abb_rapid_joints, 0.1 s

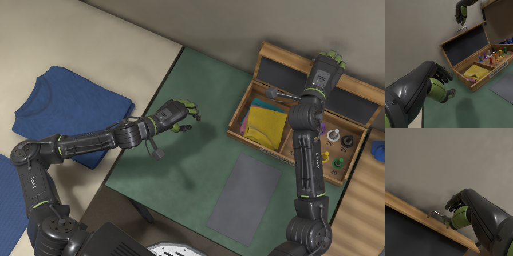R joints 72 19 -46 67 15 -51 38, 776 -164 1178, 62 -1 -78, 78 1 62, 18, tips 15 30 124, 21 63 126, 4 64 125, -13 63 122, -27 66 109. L joints 44 52 -52 121 32 -45 55, 518 114 1028, 33 -39 -86, -86 24 -45, 23, tips 15 -28 124, 21 -65 125, 4 -66 125, -12 -67 122, -27 -68 110. Torso joints 473. Base. Camera 84 -174 2371, 29 19 -94, 45 -89 -4
T_ROB_R: MoveAbsJ [72.3,19.4,-45.6,66.7,14.5,-51.1,37.8], vmax, fine, tool0;
T_ROB_R: g_MoveTo 18.1;
T_ROB_R: Set_thumb [15.3,30.2,124.4];
T_ROB_R: Set_index [20.7,62.9,125.5];
T_ROB_R: Set_middle [3.7,63.5,125.3];
T_ROB_R: Set_ring [-12.9,63.4,121.7];
T_ROB_R: Set_little [-27.1,65.9,109.5];
T_ROB_L: MoveAbsJ [44.3,52.1,-51.8,121.0,31.5,-45.3,54.5], vmax, fine, tool0;
T_ROB_L: g_MoveTo 22.9;
T_ROB_L: Set_thumb [15.0,-27.7,123.9];
T_ROB_L: Set_index [21.3,-65.4,125.3];
T_ROB_L: Set_middle [4.1,-65.6,125.2];
T_ROB_L: Set_ring [-12.3,-66.5,122.0];
T_ROB_L: Set_little [-27.2,-67.8,109.5];
Set_torso [472.7];
Set_base [0.0,0.0,0.0];

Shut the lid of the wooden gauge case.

T_ROB_R: MoveAbsJ [72.4,19.0,-45.6,65.5,14.3,-50.4,37.7], vmax, fine, tool0;
T_ROB_R: g_MoveTo 17.9;
T_ROB_R: Set_thumb [15.3,30.4,124.4];
T_ROB_R: Set_index [20.7,62.8,125.5];
T_ROB_L: g_MoveTo 23.0;
T_ROB_L: Set_thumb [15.0,-27.8,123.9];
T_ROB_L: Set_index [21.4,-65.4,125.3];
T_ROB_L: Set_middle [4.1,-65.6,125.3];
T_ROB_L: Set_ring [-12.3,-66.6,122.0];
T_ROB_L: Set_little [-27.1,-67.9,109.5];
